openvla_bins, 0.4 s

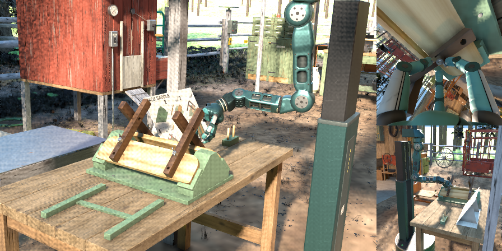R 57 45 1812, -42 81 -40, 90 34 -26, 29, tips 0 -25 154, 21 12 153, -18 10 152. Base. Camera 641, 4 -97 -25

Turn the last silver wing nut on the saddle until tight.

131 126 130 150 85 149 32 128 130 127 126 127 127 128 128 128 128 128 128
